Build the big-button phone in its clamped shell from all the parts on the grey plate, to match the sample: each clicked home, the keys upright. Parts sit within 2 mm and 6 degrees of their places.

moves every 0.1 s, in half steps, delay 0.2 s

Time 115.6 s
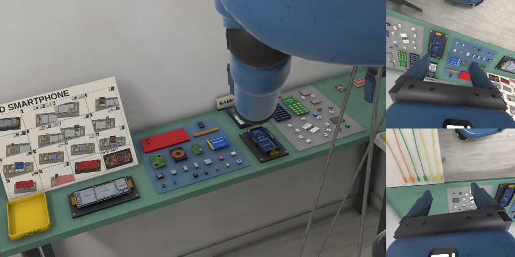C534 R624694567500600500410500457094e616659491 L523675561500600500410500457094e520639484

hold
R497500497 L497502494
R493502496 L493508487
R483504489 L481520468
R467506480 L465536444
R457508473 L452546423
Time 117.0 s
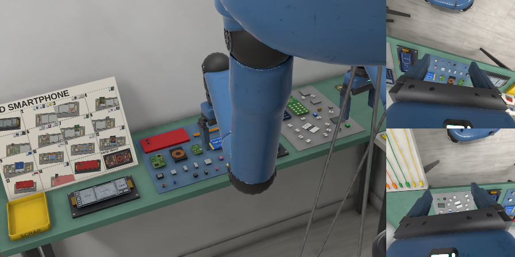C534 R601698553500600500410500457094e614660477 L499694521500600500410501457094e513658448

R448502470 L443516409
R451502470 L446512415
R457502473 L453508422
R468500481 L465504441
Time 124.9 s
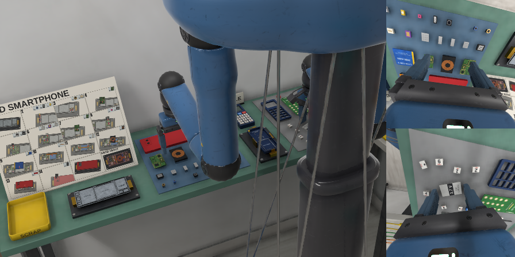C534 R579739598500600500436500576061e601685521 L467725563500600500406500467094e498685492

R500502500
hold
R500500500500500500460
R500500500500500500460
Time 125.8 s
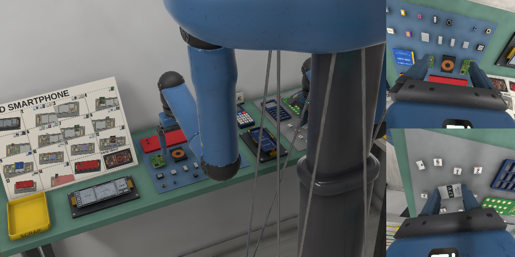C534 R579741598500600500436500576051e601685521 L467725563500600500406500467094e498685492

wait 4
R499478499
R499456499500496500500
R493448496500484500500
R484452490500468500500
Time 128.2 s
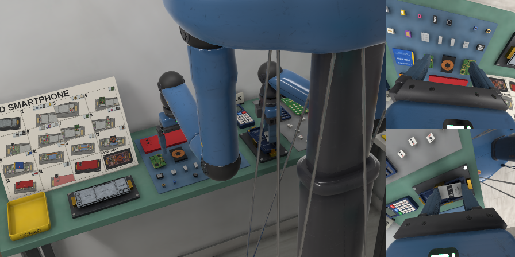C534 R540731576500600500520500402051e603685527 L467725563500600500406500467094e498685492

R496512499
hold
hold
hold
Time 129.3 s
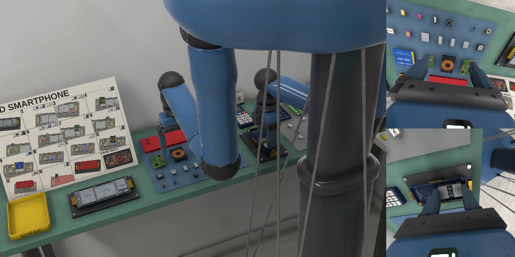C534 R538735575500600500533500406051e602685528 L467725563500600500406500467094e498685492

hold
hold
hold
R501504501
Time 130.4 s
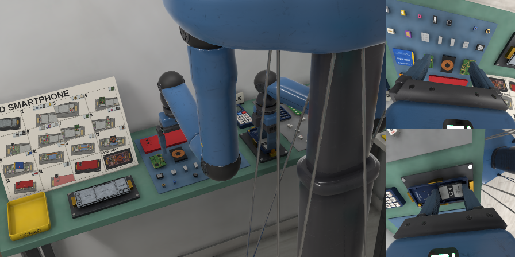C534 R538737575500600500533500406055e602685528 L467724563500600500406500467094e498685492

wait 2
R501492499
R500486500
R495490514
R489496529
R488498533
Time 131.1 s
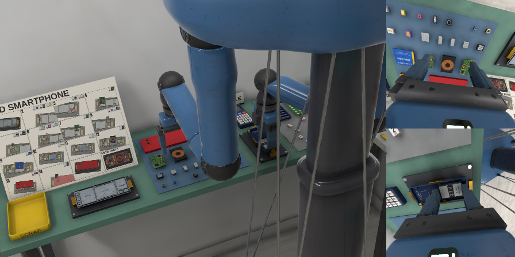C534 R538735575500600500533500406055e602685528 L467724563500600500406500467094e498685492

R489500531
R492508520
R497514506 L500500500
R500510500
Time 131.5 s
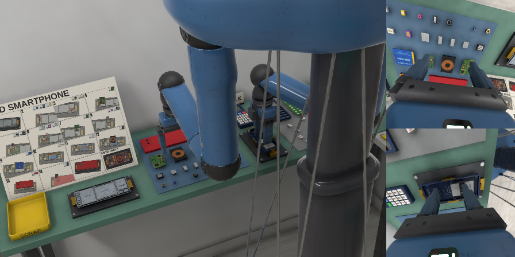C534 R535735582500600500533500406055e597685532 L467724563500600500406500467094e498685492

hold
hold
hold
R500494500
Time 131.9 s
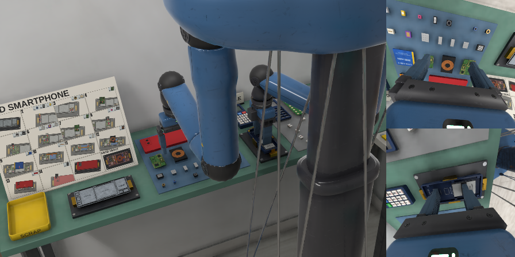C534 R535736582500600500533499406055e597685532 L467724562500600500406500467094e498685492

R500478500
R504466501501502501500
R510466507500508500469
R532476522500524500500
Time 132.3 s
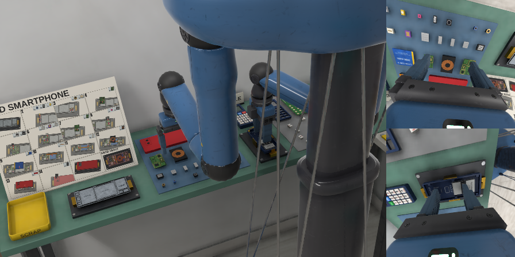C534 R535733582500600500533500406055e597685532 L467725563500600500406500467094e498685492

R555486541500542500500
R576494556500556500500
R588498564501566499500
R594500567501570499500
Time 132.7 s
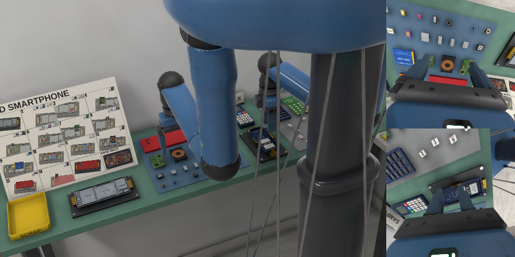C534 R544728589500600499510500400029e597685532 L467724563500600500406500467094e498685492

R595500568501570499500
R595500568501570499500
R595502568500570497500
R594504570500570497500
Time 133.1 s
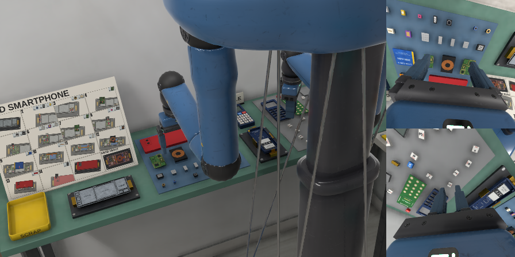C534 R565728604499600500458500409024e598685532 L467724563500600500406500467094e498685492

R591508567501570499500
R582518559501562499500
R566526547501548499500
R540526530501530499500
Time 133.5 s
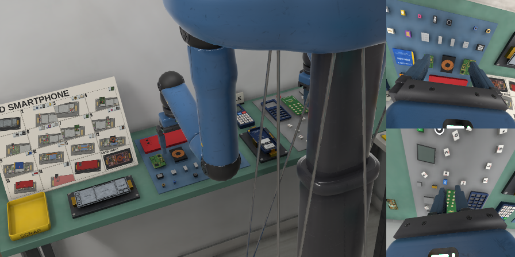C534 R585730619499600500418499443024e597685540 L467724563500600500406500467094e498685492

R517522514501514499500
R504512504
hold
hold
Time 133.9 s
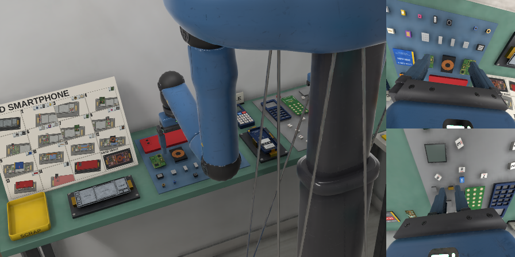C534 R592735624500600500408500460024e597684545 L467724563500600500406500467094e498685492

hold
hold
R499504501500508500500
R497510503500514500500
R499512501500510500500
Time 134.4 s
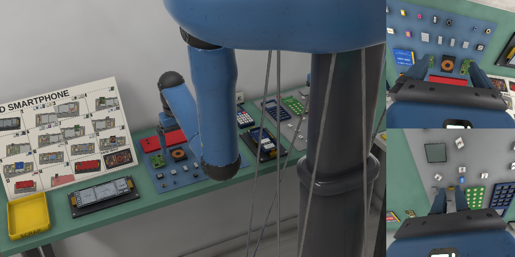C534 R592735624500600500408500460024e597684545 L467724563500600500406500467094e498685492

R500510500
R500512500
R500512500
R500508500
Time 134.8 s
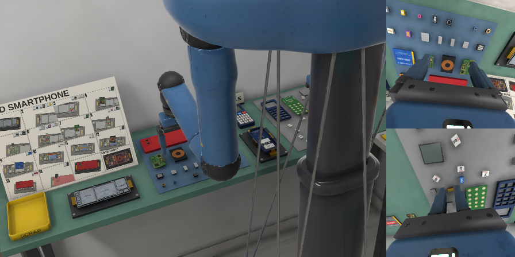C534 R592738625500600500406500466024e597684545 L467724563500600500406500467094e498685492

hold
hold
R500498497500500500476
hold
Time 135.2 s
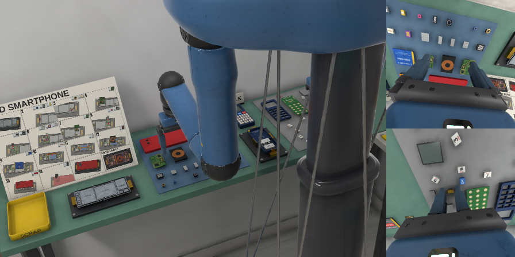C534 R592740625500600500406500466024e597684545 L467724563500600500406500467094e498685492

R500500500
hold
hold
hold
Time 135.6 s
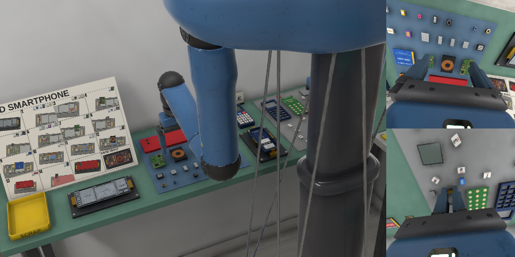C534 R592740624500600500406500466014e597684545 L467724563500600500406500467094e498685492

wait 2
R500480500
R497462497
R486456489
R467458477
R440470459
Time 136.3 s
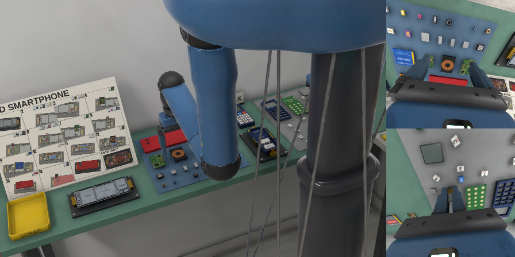C534 R592735624500600500406500466014e597684545 L467724563500600500406500467094e498685492

R415484441
R401494433
R396498429
R395500428
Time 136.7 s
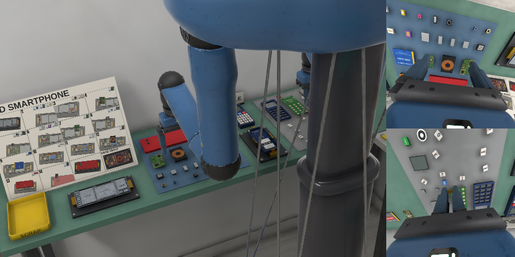C534 R579729616501600501406501466014e596685539 L467724563500600500406500467094e498685492

R395502428
R395504428
R398508430
R409516438
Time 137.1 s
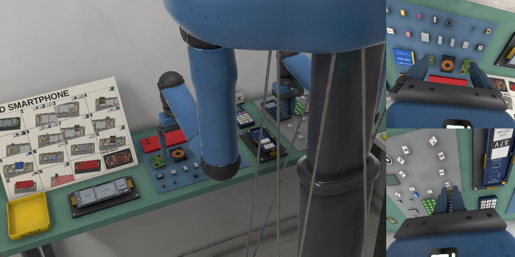C534 R556728600501600501406501466014e597685533 L467724563500600500406500467094e498685492

R427522449499502501500
R455524469
R480522486
R494512497
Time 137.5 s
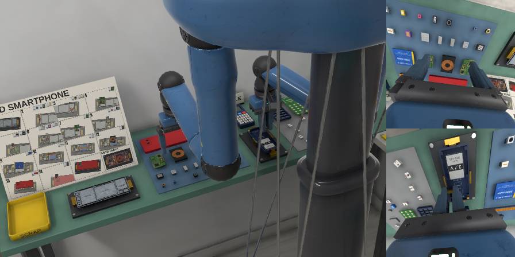C534 R537732586501600501406501467014e595685534 L467724563500600500406500467094e498685492

R500504500
hold
hold
hold
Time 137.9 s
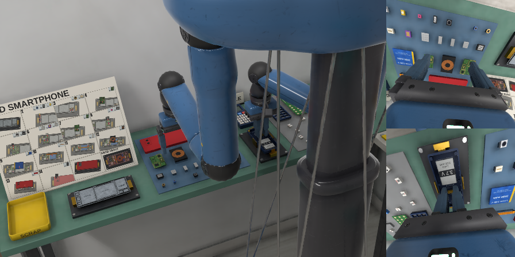C534 R534734585500600500406500467014e595685534 L467724563500600500406500467094e498685492

R500502500
R500504500
R499506499
R499508499
R500510500
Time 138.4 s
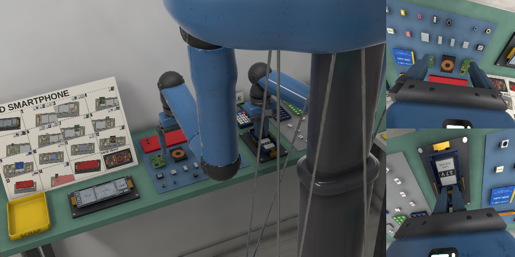C534 R534735585500600500406500467014e595685534 L467724563500600500406500467094e498685492

R500512500
R500508500
R500508500
hold
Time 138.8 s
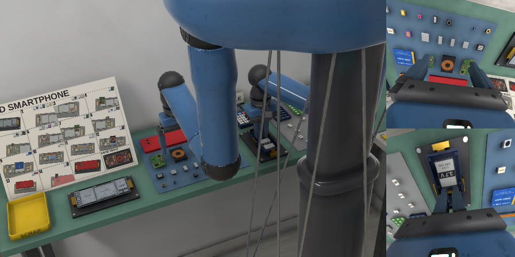C534 R534737585500600500406500467014e595685534 L467724563500600500406500467094e498685492

hold
R500504500
R500502500499500501514
R500500500499500501506
hold
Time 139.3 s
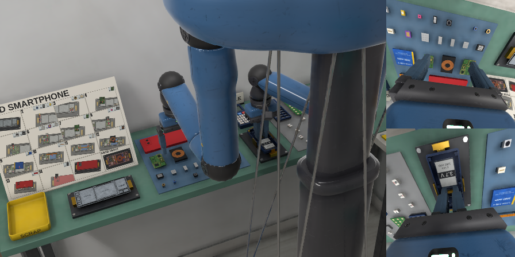C534 R534737585500600500406500467014e595685534 L467725563500600500406500467094e498685492

hold
hold
hold
R500500500
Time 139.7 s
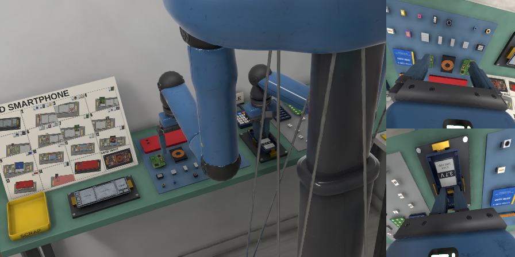C534 R534737585500600500406500467020e595685534 L467724563500600500406500467094e498685492

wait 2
R500484500
R500470500
R503466500500502500500
R513470501500510500509
R537478505500530500500
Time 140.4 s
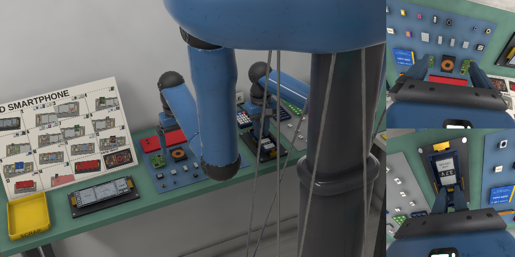C534 R534734585500600500406500467020e595685534 L467724563500600500406500467094e498685492

R565488507500550500500
R589494511501568499500
R605498512500580497500
R609500513499586499500
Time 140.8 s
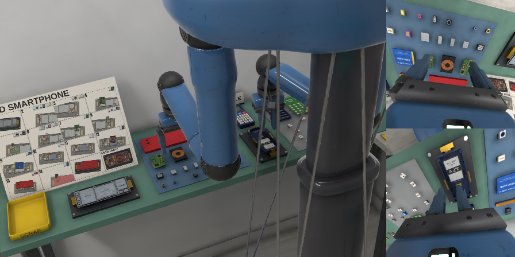C534 R542729586499600500401499488029e599685531 L467725563500600500406500467094e498685492

R609500513500586500500
R609500513501586499500
R611502514501586499500
R611506514500586497500
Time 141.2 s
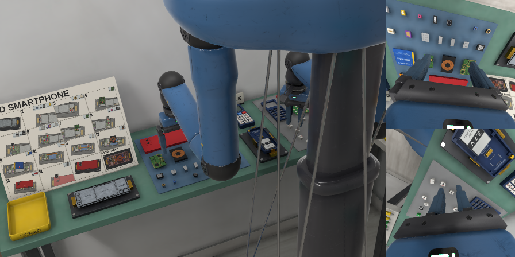C534 R566728589499600499413500550029e604684520 L467724563500600500406500467094e498685492

R609510513500584497500
R595520510500574497500
R577528510500560497500
R548530507501538499500
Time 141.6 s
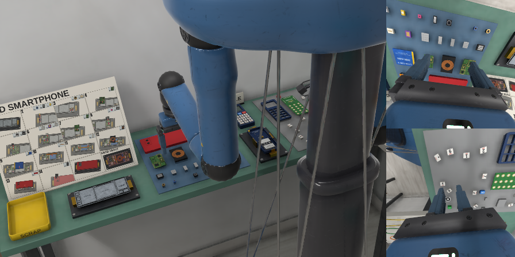C534 R590730591499600499462500592029e600684513 L467724563500600500406500467094e498685492

R523526505501516499500
R506516503500504497500
hold
R500500500501500499500
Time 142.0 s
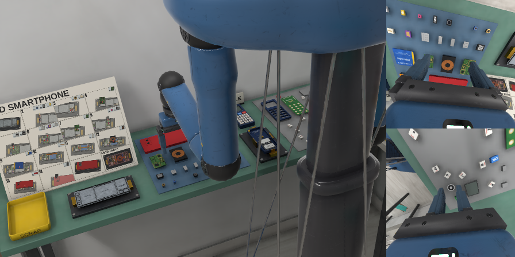C534 R601736593499600500492500600029e597684513 L467724563500600500406500467094e498685492

hold
hold
hold
R500514500
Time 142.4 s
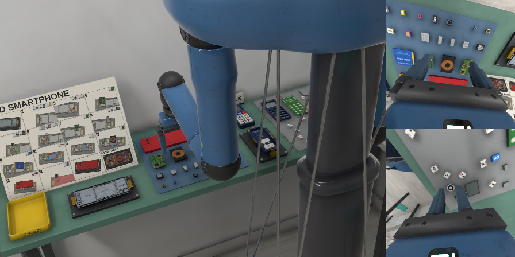C534 R602736593500600500492500600029e597684513 L467724563500600500406500467094e498685492

R500526500
R500524500
R500516500
hold
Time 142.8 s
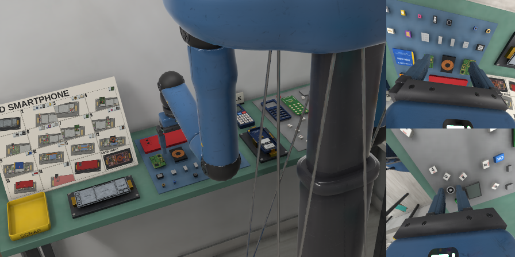C534 R602740593500600500492500600029e597684513 L467724563500600500406500467094e498685492

hold
R500500500500500500471
hold
hold
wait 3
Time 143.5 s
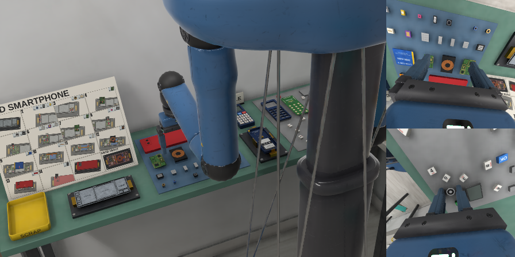C534 R602741593500600500492500600029e597684513 L467724563500600500406500467094e498685492

hold
hold
R500476500
R497454500500498500500
R482448499500486500500
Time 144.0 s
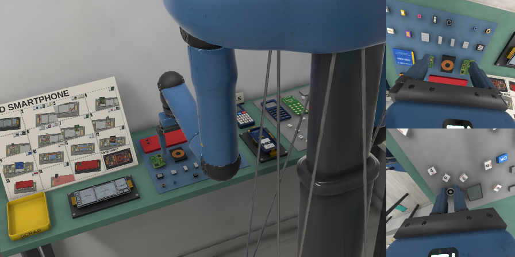C534 R602741593500600500492500600019e597684513 L467724563500600500406500467094e498685492

R460452498500470500500
R428466497499446501500
R400482498499424501500
R383492499499412501500
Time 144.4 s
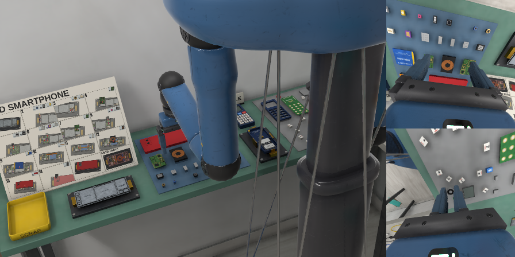C534 R595730593501600501475500597019e599684513 L467724563500600500406500467094e498685492

R375498497499406501500
R374500496499404501500
R374502496499404501500
R374504496499404501500
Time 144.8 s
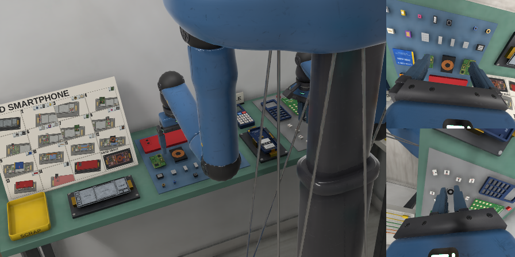C534 R569728592501600500420501560019e603685520 L467724563500600500406500467094e498685492

R377508496500408503500
R392516497499418504500
R414522498499434501500
R446522498499458501500
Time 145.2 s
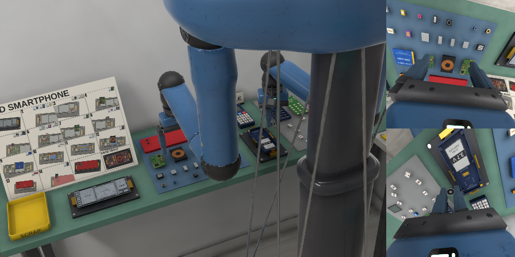C534 R542730591501600501400501493019e597685532 L467724563500600500406500467094e498685492

R476520499499482501500
R494512500501494501500
R500504500
R500500500500500500500
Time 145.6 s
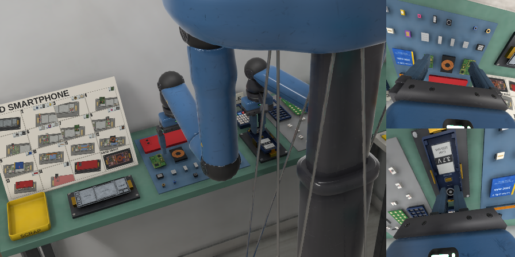C534 R532734591500600500406500467019e591685538 L467725563500600500406500467094e498685492

R500500500
hold
hold
R500502500
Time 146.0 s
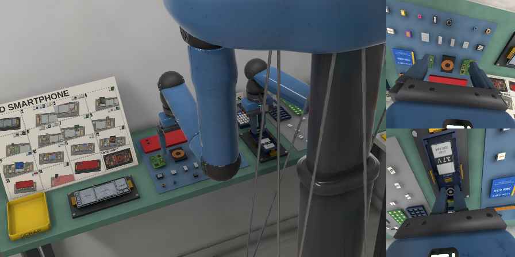C534 R532735591500600500406500467019e591685538 L467724563500600500406500467094e498685492

R500504500
R500506500
R500508500
R500512500
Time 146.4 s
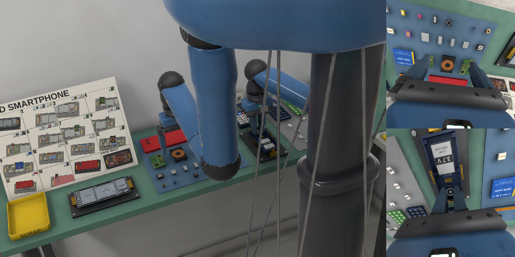C534 R532735591500600500406500467019e591685538 L467724563500600500406500467094e498685492

R500514500
R501508499
hold
hold
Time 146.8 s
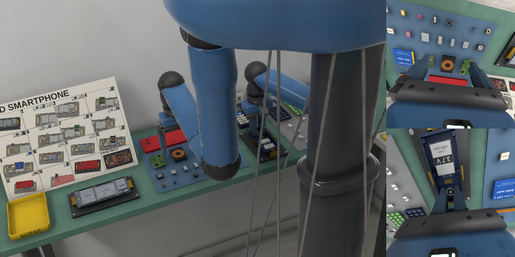C534 R532737591500600500406500467019e591685537 L467724563500600500406500467094e498685492

R501504499
R500502500500500500515
R500502500500500500505
hold
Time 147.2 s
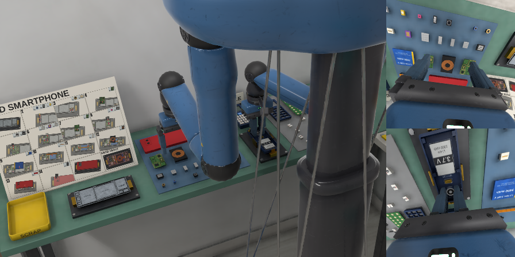C534 R532737591500600500406500467019e591685537 L467725563500600500406500467094e498685492

hold
hold
hold
hold
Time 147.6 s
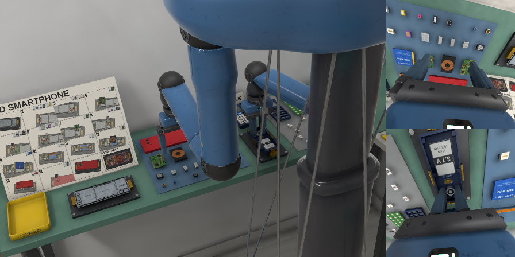C534 R532737591500600500406500467022e591685537 L467724563500600500406500467094e498685492

hold
R500486500
R501472499
R503458503
R510460507500500500538
R530476523
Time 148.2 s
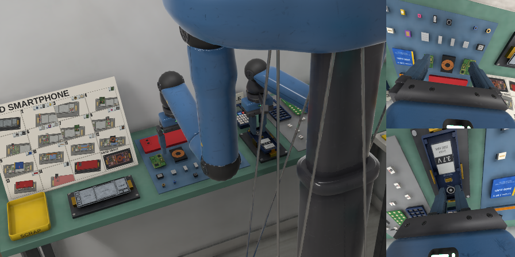C534 R532733591500600500406500467024e591685537 L467725563500600500406500467094e498685492

R549488544
R567496561
R579498570
R582500573
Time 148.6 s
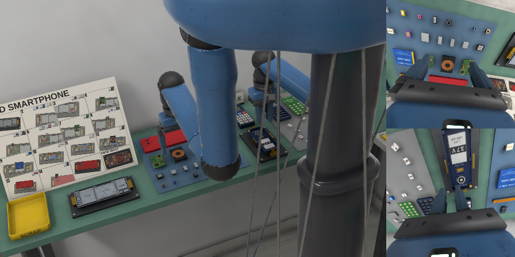C534 R540729598500600500406500467028e591685538 L467724563500600500406500467094e498685492

R584500574
R585504573
R582510570
R572520563
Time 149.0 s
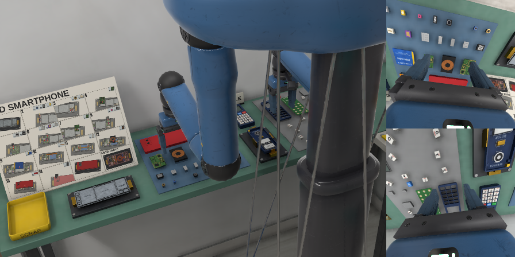C534 R559729614500600499406499467062e592684543 L467724563500600500406500467094e498685492

R558528552
R536530532
R516526515
R504514504
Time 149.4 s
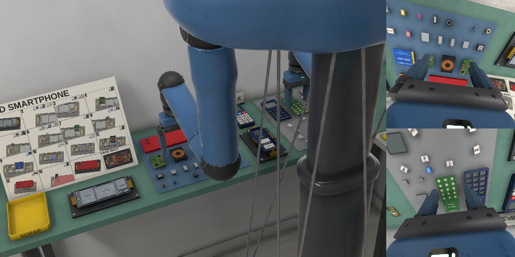C534 R573734627500600499406499467062e593683550 L467724563500600500406500467094e498685492

R500504500
hold
hold
hold
